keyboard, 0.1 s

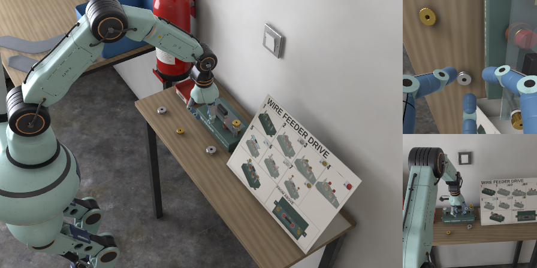R 23 1244 1239, 4 100 -5, 100 -5 -4, 35, tips 0 -26 146, 22 13 147, -22 12 147. Base. Camera 1361, 0 73 68, 100 -1 0

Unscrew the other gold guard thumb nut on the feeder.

> d17 r9 s5 e10 l1
